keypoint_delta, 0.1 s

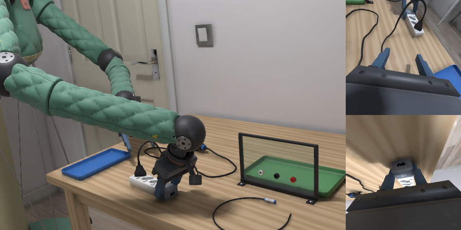R -68 475 951, -35 87 36, -72 0 -69, 45. L -149 430 1200, 28 55 -79, -94 0 -34, 70. Camera 494, -3 27 96, 99 10 0

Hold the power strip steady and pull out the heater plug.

R500499500492501494507501507 L500500500
